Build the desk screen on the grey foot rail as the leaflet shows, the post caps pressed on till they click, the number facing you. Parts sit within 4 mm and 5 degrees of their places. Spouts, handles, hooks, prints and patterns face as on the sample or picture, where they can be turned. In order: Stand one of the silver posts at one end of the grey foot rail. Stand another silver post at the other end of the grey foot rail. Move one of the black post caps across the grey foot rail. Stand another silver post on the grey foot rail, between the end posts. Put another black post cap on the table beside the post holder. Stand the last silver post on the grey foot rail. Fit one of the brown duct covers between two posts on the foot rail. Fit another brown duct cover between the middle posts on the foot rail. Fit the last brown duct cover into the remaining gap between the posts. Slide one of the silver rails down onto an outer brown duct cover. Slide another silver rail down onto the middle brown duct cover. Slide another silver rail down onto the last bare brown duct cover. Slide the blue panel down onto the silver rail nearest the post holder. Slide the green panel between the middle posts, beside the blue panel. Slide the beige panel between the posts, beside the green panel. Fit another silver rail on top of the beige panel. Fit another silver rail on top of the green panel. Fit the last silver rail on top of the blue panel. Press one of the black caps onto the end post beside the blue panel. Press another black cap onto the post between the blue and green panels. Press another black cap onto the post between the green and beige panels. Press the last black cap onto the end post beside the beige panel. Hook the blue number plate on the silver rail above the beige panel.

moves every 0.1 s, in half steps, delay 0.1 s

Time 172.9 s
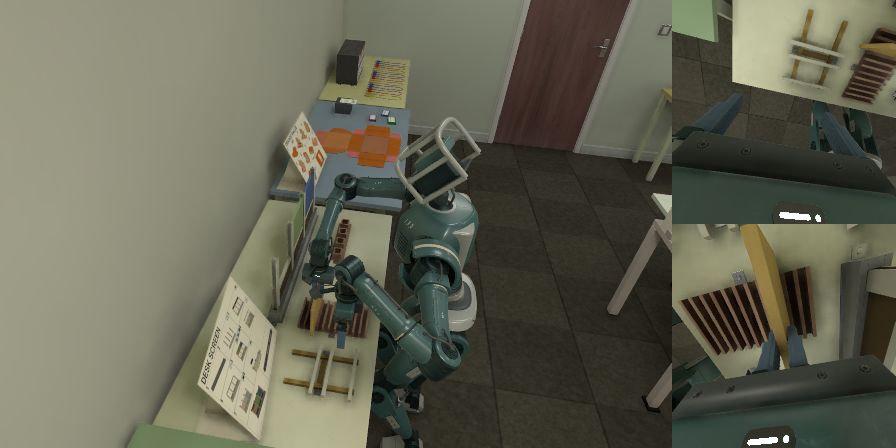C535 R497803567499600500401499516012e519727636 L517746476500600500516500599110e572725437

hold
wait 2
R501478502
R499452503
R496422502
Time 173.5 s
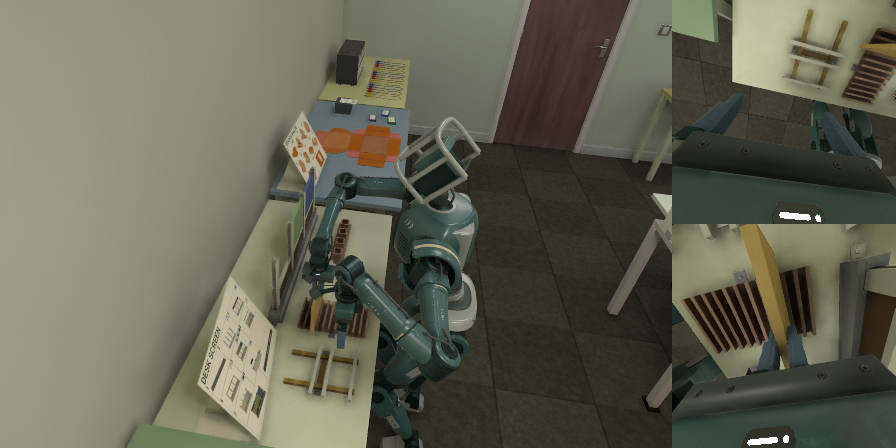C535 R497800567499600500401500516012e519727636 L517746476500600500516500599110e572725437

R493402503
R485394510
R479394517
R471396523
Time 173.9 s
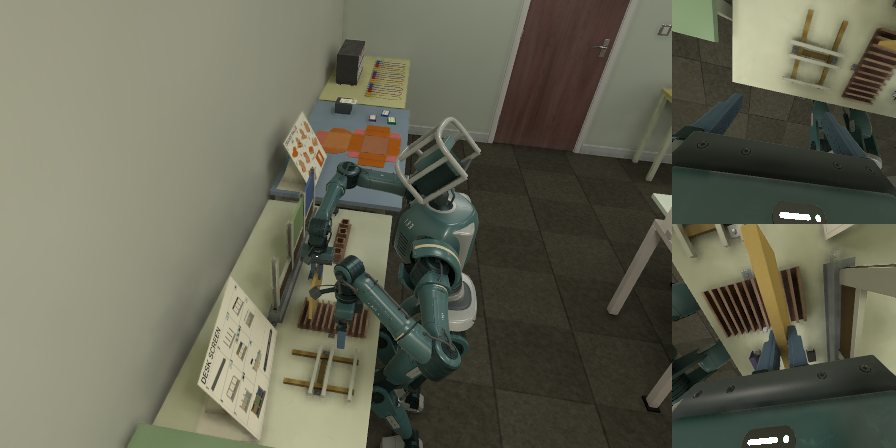C535 R494779569499600500401499516012e520716639 L517746476500600500516500599110e572725437

R464400526
R458402529
R456406532
R451408537
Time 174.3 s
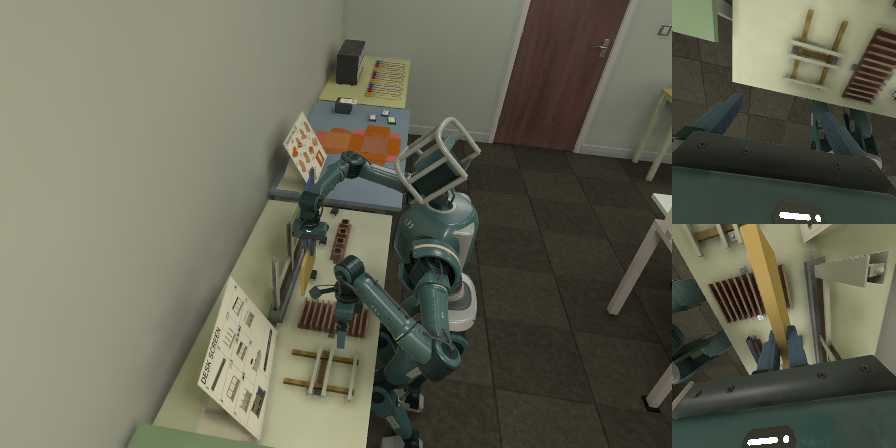C535 R487757575500600500401500516012e522707641 L517746476500600500516500599110e572725437

R447412538
R446414539
R445418542
R446426541
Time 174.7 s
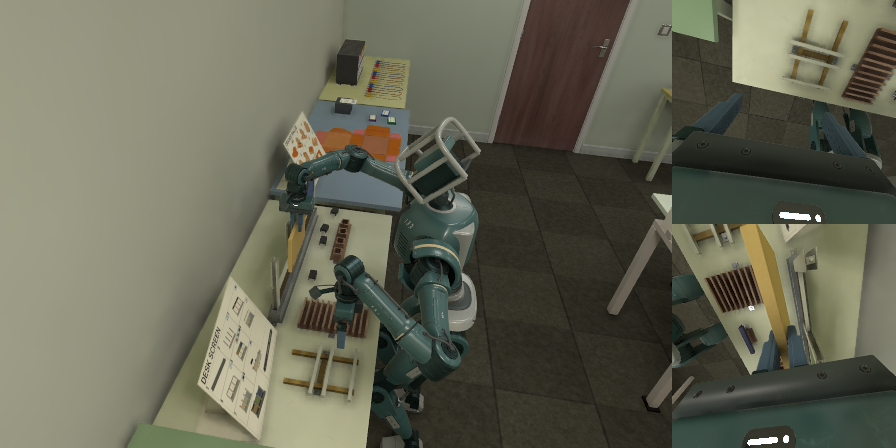C535 R475738584500600499401500516012e524699639 L517746476500600500516500599110e572725437

R449440538
R457464531501500502500
R466488525
R478510515
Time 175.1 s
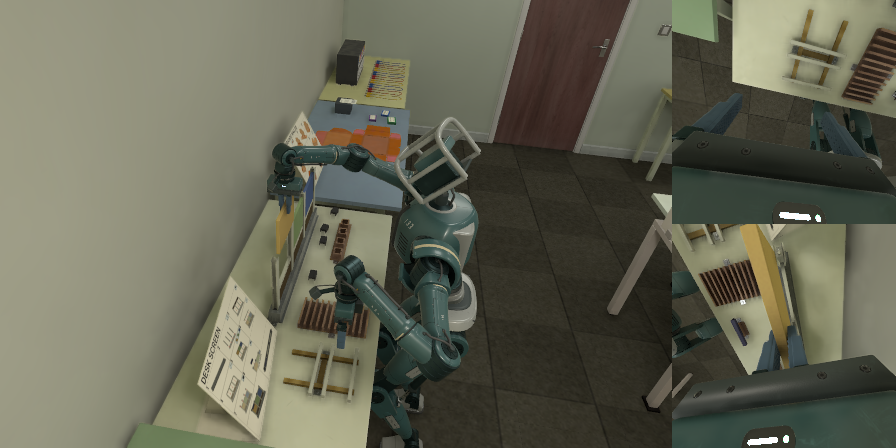C535 R465727591500600499401500516012e525695632 L517746476500600500516500599110e572725437

R490522507
R497518504
hold
hold
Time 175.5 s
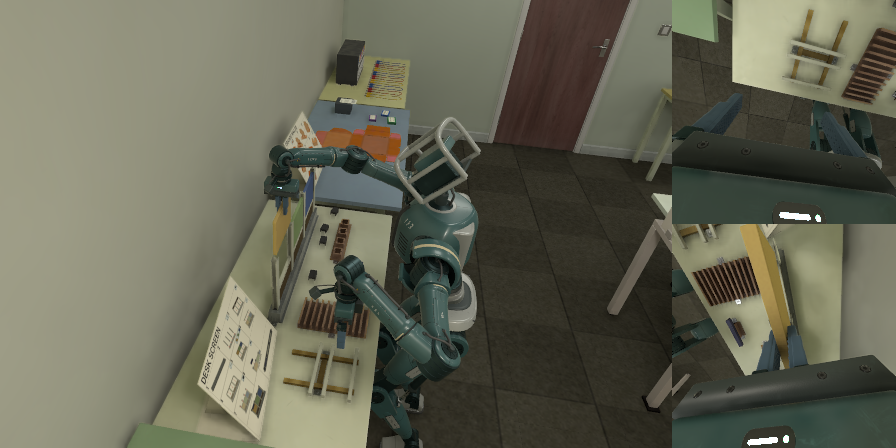C535 R463731593499600500401500516012e524696632 L517746476500600500516500599110e572725437

hold
R500500500
R502504499
R501508497
R501510497
R500512500
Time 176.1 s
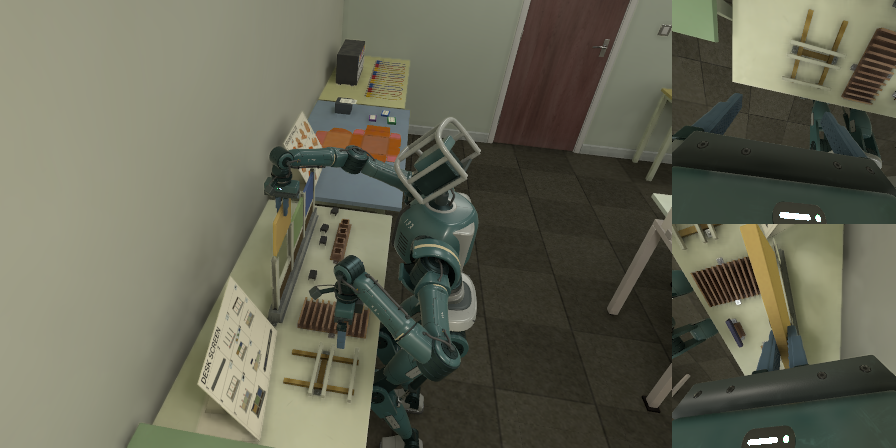C535 R463732593499600500401499516012e524697633 L517746476500600500516500599110e572725437

R500512500
R500510500
R500508500
hold
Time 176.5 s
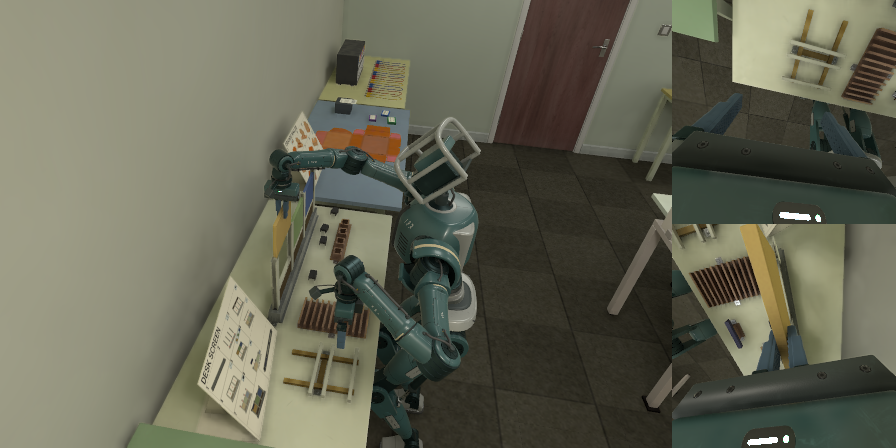C535 R463734593499600500401499516012e524698634 L517746476500600500516500599110e572725437

hold
hold
R500516500
R500538500
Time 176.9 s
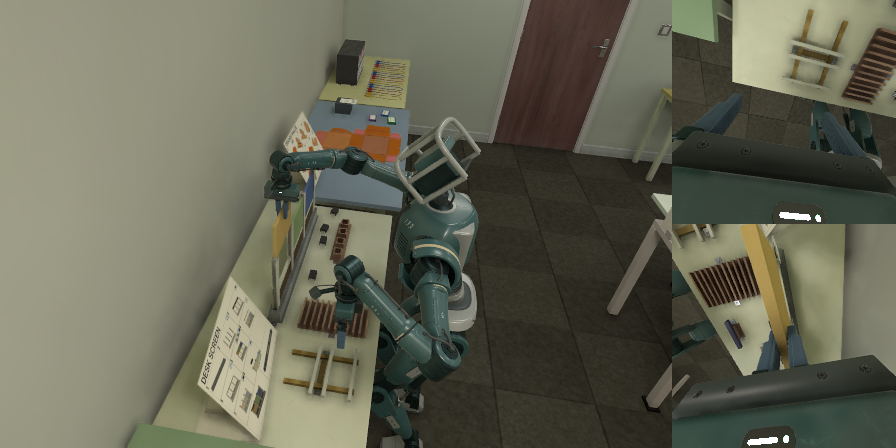C535 R463735593499600500401499516012e524698634 L517746476500600500516500599110e572725437

R500558500
R500568500
R500574500
R500576500e497526517
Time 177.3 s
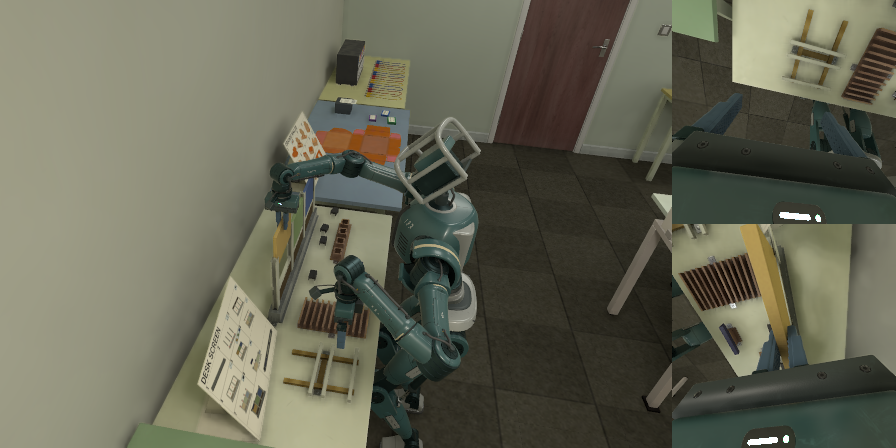C535 R463748593499600500401499516012e522704638 L517746476500600500516500599110e572725437

R500576500e494530512
R500572500e496532511
R500566500e498532510
R501556502
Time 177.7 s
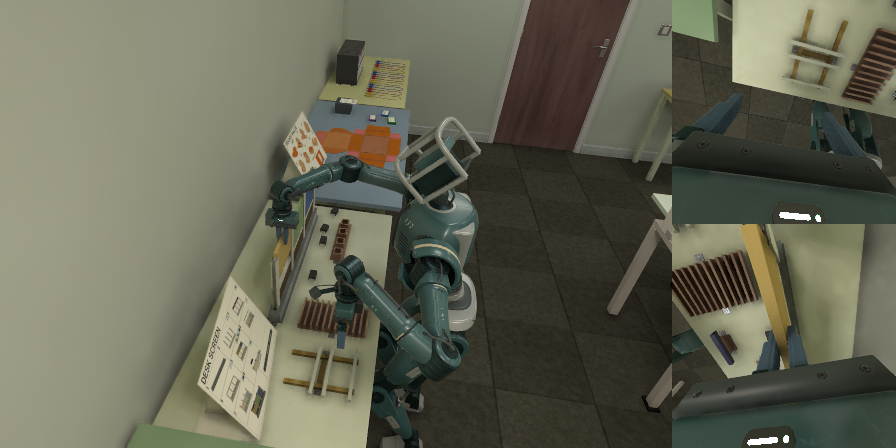C535 R463765593499600500401499516012e521711640 L517746476500600500516500599110e572724437

R500540500
R500526500
R500512500
hold
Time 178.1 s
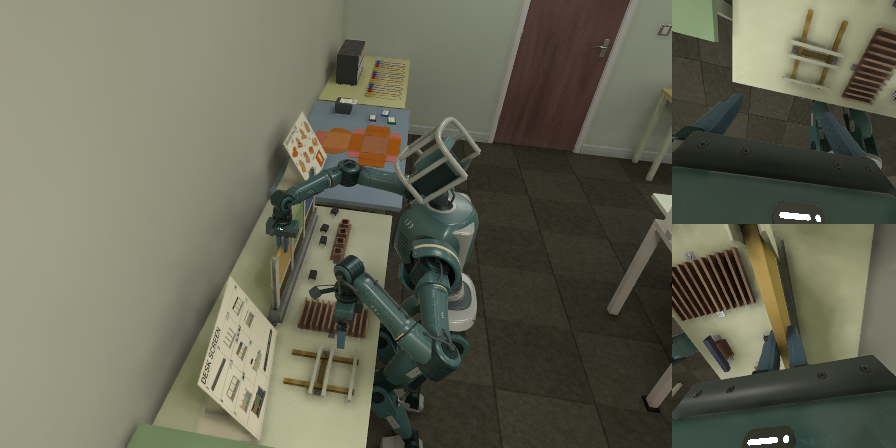C535 R463773593499600500401499516012e521716641 L517746476500600500516500599110e572724437

R500500500
hold
R500500500500500500514
hold
hold
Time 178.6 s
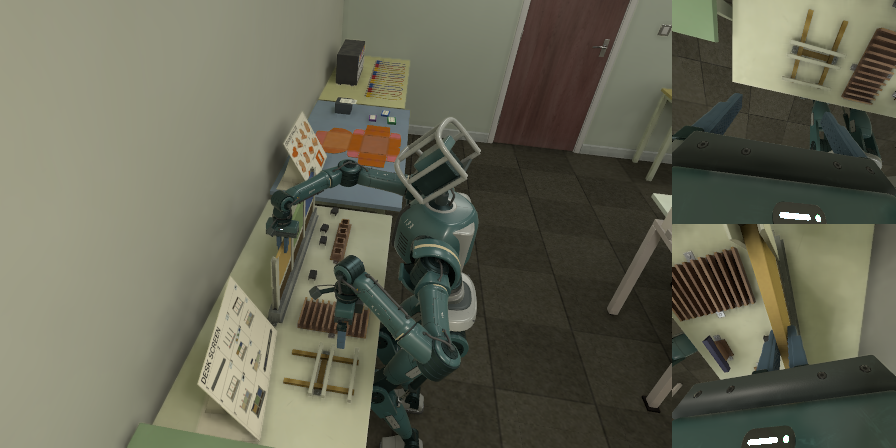C535 R463773593499600500401499516016e521716641 L517746476500600500516500599110e572724437

hold
hold
hold
R500478500
R500454500
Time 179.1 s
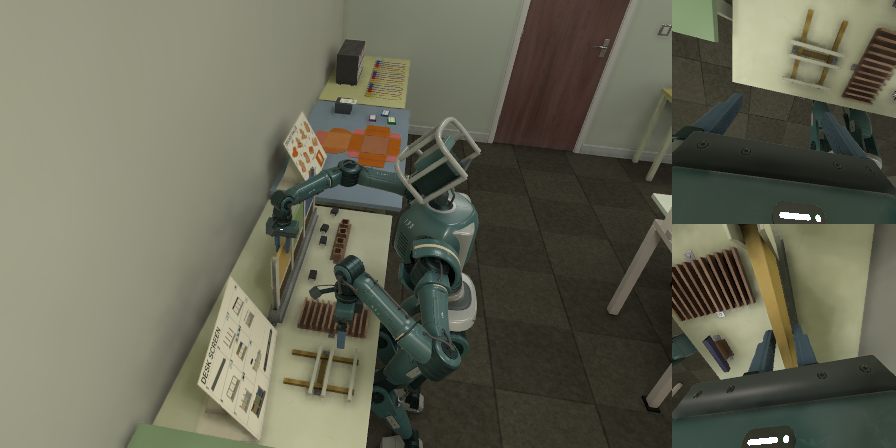C535 R463773593499600500401500516026e521716641 L517746476500600500516500599110e572725437

R503436496
R507434492500500500506
R520454482
R535480466
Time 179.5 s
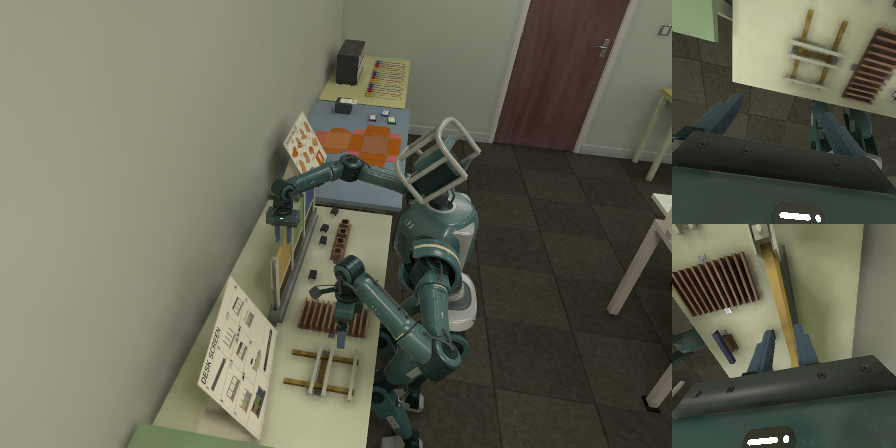C535 R464759592499600500401499516031e521710640 L517746476500600500516500599110e572724437

R549512450
R562536439
R566554438
R563562437
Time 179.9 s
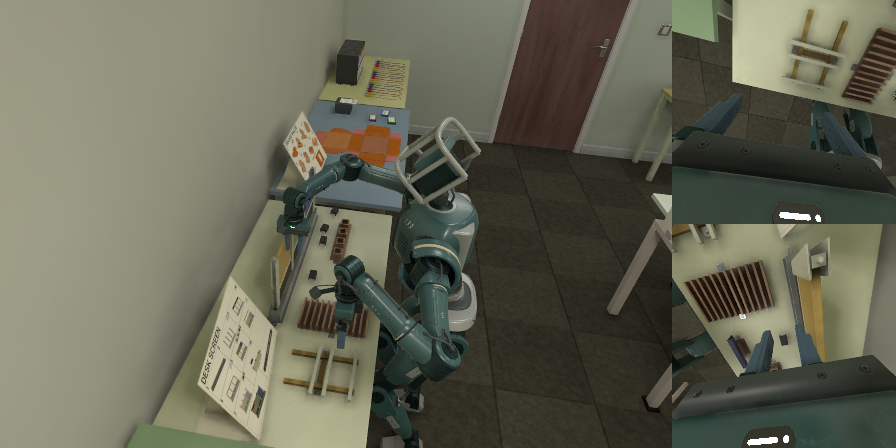C535 R476763580499600500401499516032e521709640 L517746476500600500516500599110e572725437

R561566438
R560568440
R557572444
R556576446
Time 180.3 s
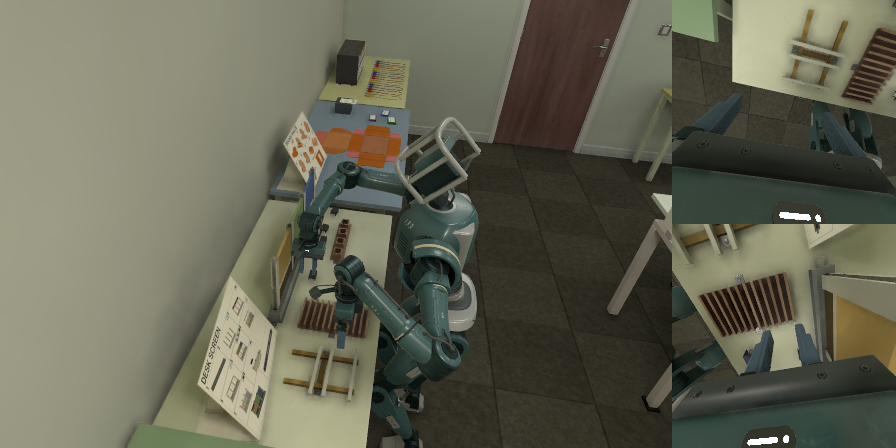C535 R489778567499600500401499516032e520715636 L517746476500600500516500599110e572724437

R553580448
R548582453
R544588457
R536590465
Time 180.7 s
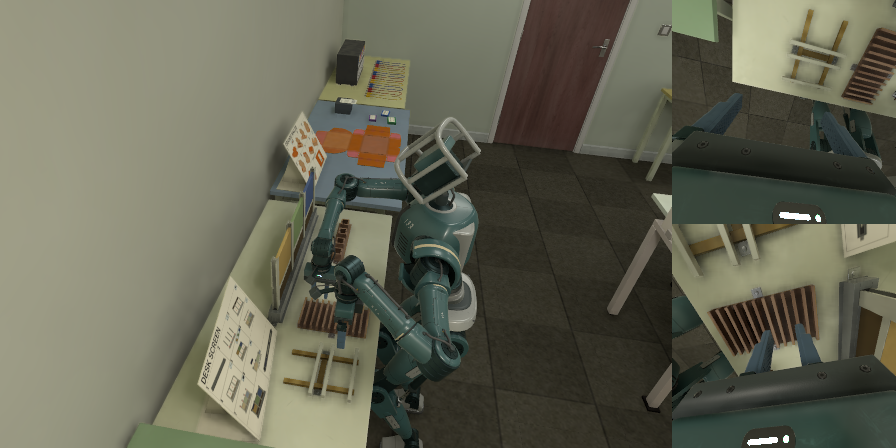C535 R500796556499600500401499516032e519723628 L517746476500600500516500599110e572724437

R526582475
R515570484
R507552492
R504536498
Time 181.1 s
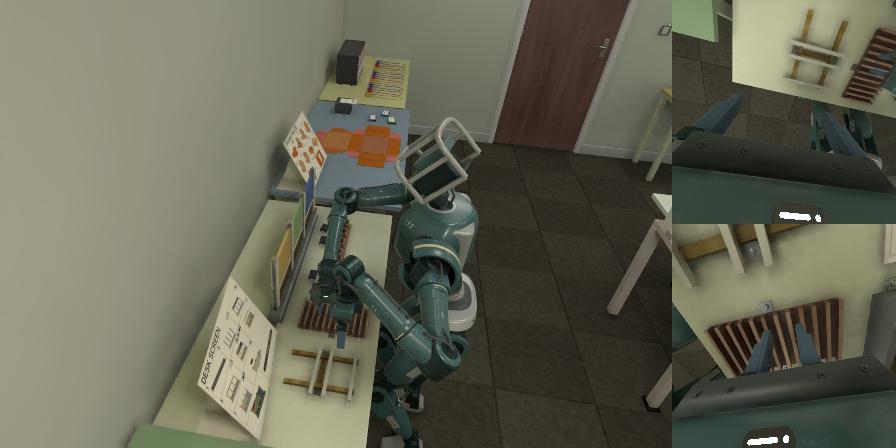C535 R505813551499600500401499516032e520733621 L517746476500600500516500599110e572724437

R502518499
hold
hold
hold
B500502500
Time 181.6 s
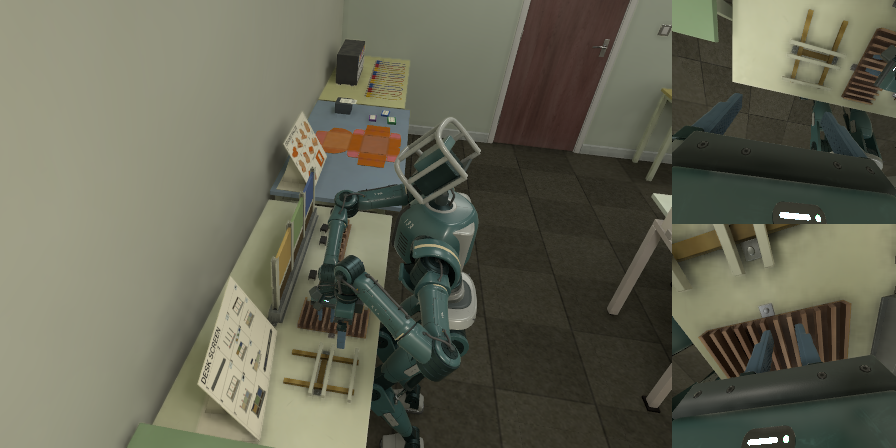C535 R505816551499600500401499516032e520736620 L517746476500600500516500599110e572724437

B500506500
B500512500
B500518500
B500523500
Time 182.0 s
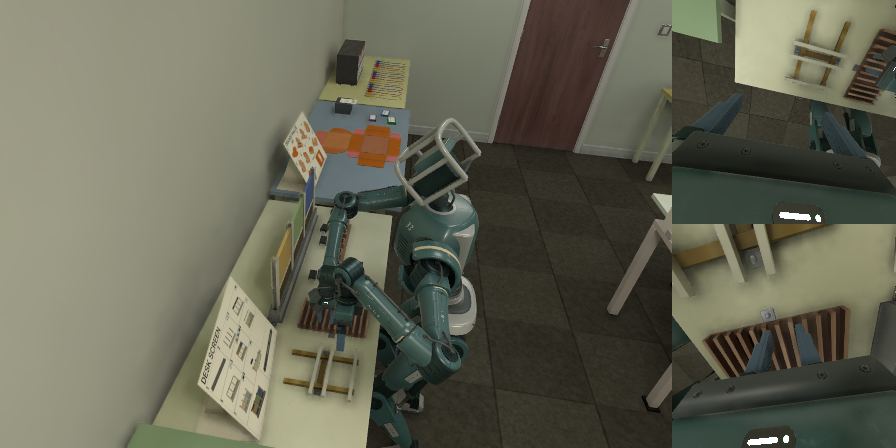C535 R505816547499600500401499516032e520736617 L517746472500600499516501599110e572724434

B500527500
B500531499
B500534499
B500535500
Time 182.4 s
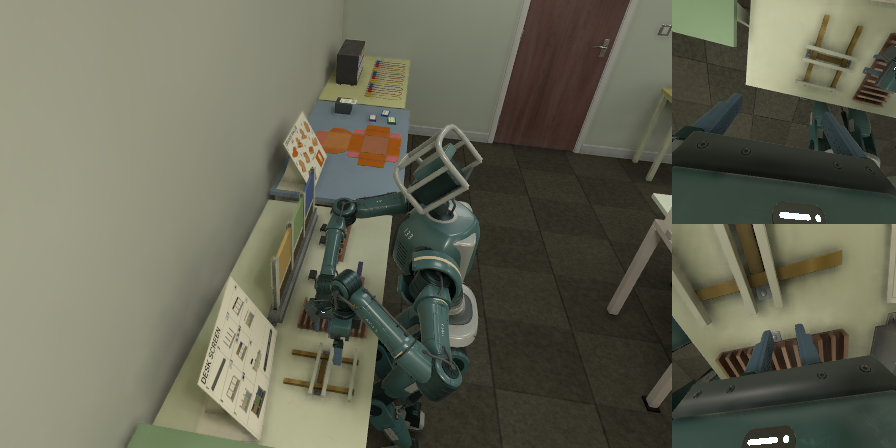C535 R503816535499600500401499516032e518736606 L515746460500600500516500599110e570724423

B500535500
B499534500
B499532500
B500529500
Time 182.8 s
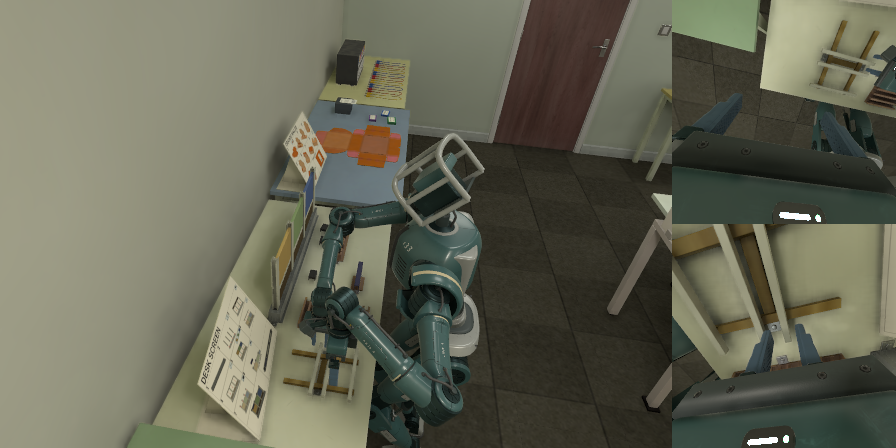C535 R500816520499600500401499516032e516736591 L512746445500600500516500599110e568724408

B500526499
B500521499
B500515500
B500509500
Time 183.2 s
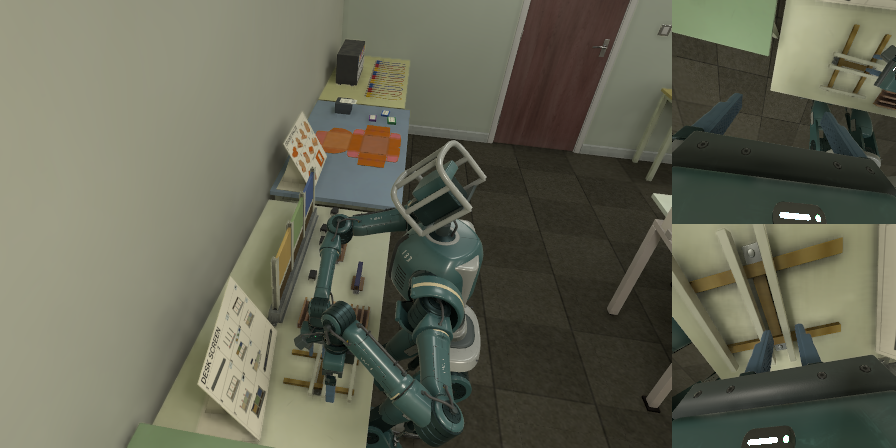C535 R499816510499600500401499516032e514736580 L511746435500600500516500599110e566725396

hold
hold
hold
R501500502
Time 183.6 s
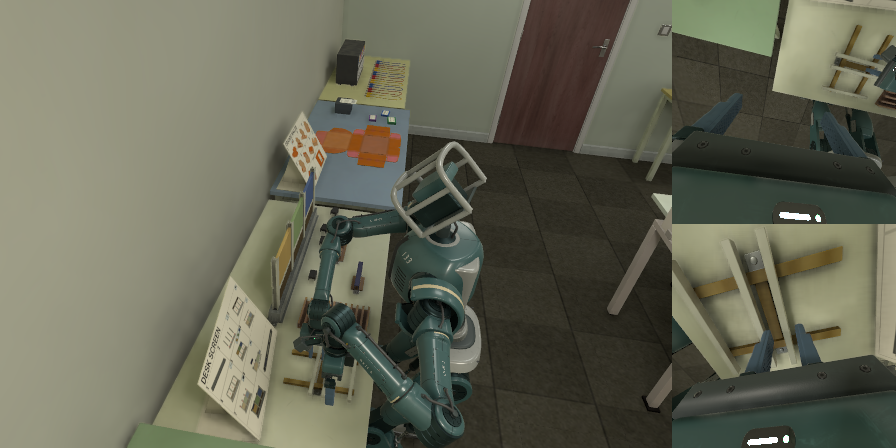C535 R498816509499600500401499516032e514736577 L510746434500600500516500599110e565725394

R502504504
R500526504
R501548502
R502550499
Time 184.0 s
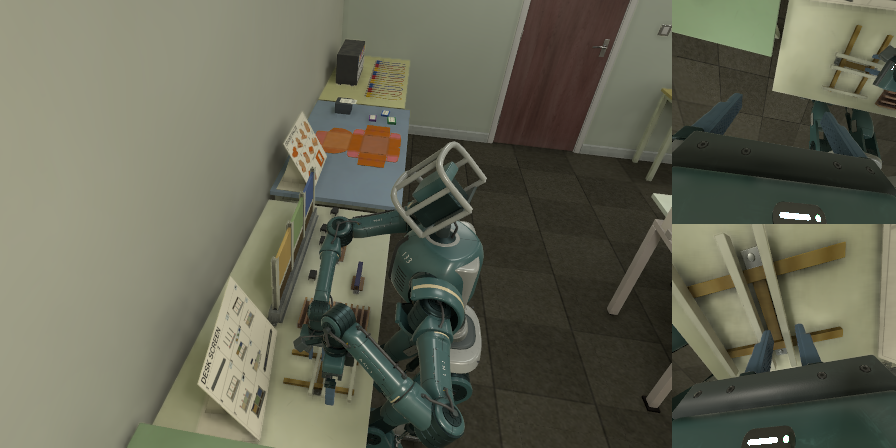C535 R499820509499600500401499516032e514737578 L510746434500600500516500599110e565724394

R499536498
R500518500
hold
R500500500
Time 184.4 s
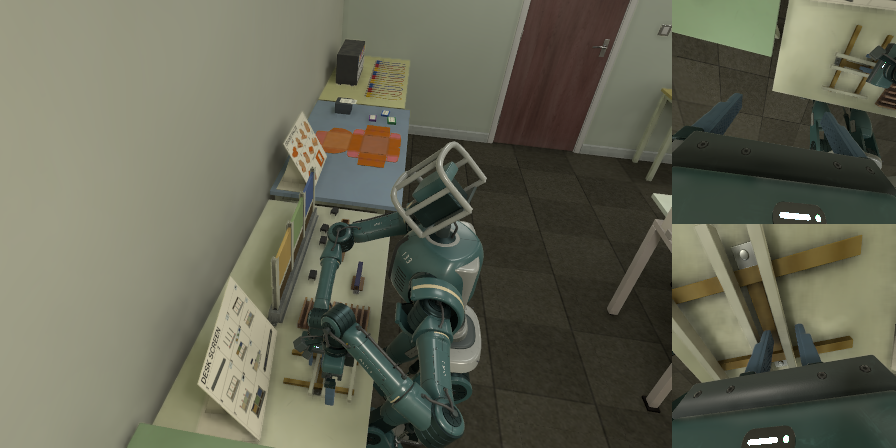C535 R499827509499600500401499516032e515742576 L510746433500600500516500599110e565724394

hold
R500500500500500500468
hold
hold
hold
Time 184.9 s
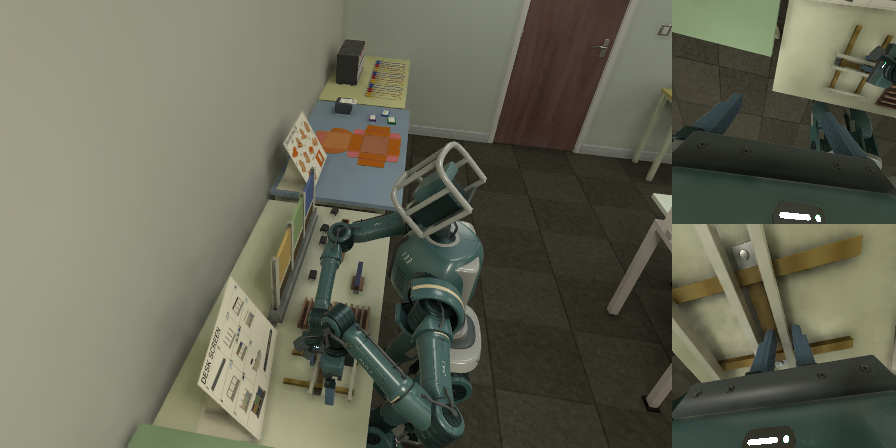C535 R499827509499600500401499516018e515742576 L510746433500600500516500599110e565724394

hold
hold
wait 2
R499478503
R497456508
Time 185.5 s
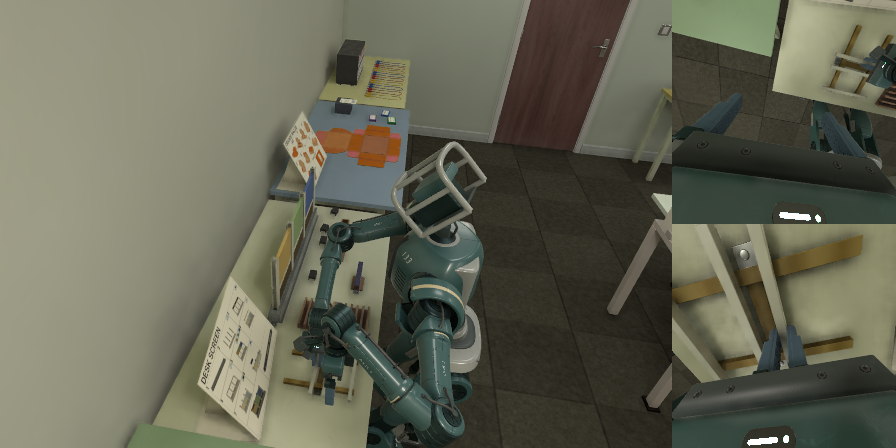C535 R499827509499600500401499516011e515742576 L510746433500600500516500599110e565724394

R490434520
R484420536
R479416552
R477420562
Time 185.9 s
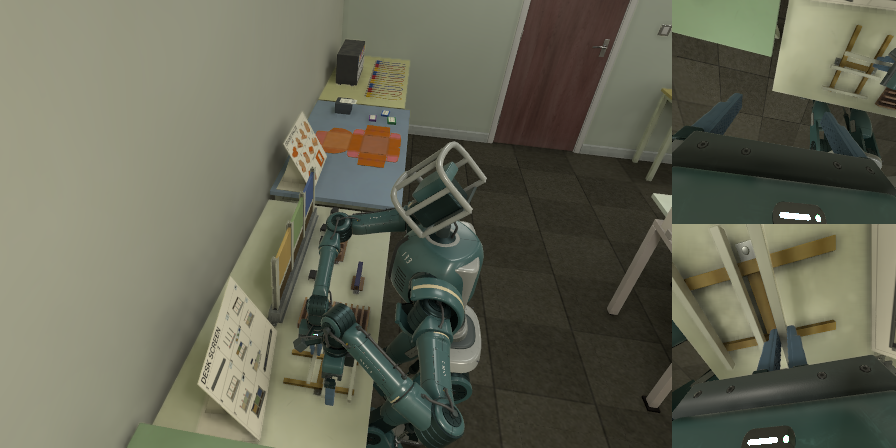C535 R497813513499600500401499516011e513734583 L510746433500600500516500599110e565724394

R473424568
R470428572
R469434575
R468436577
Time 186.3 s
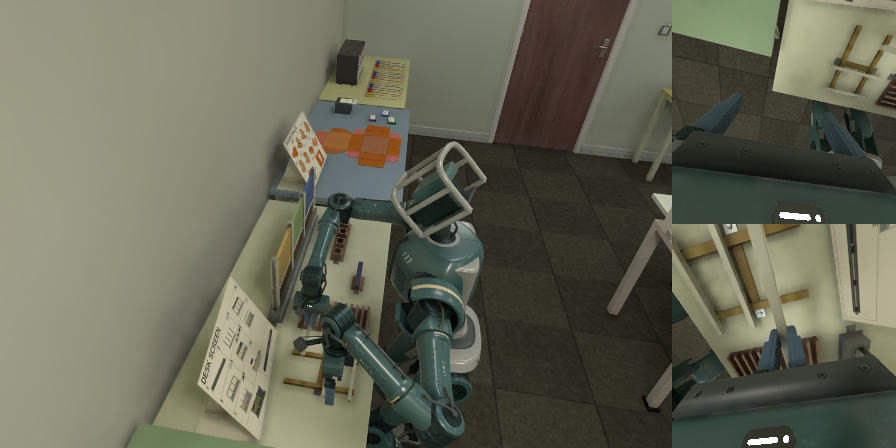C535 R491796528499600499401499516011e514723598 L510746433500600500516500599110e565725394

R469438579
R467438580
R467440580
R467440580
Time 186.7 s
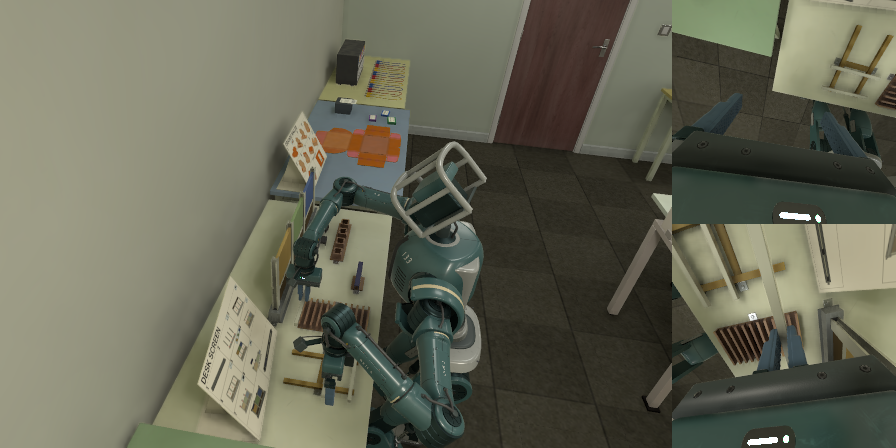C535 R484782545499600499401499516011e518716612 L510746433500600500516500599110e565725394

R467440580
R467438580
R467440580
R467440580
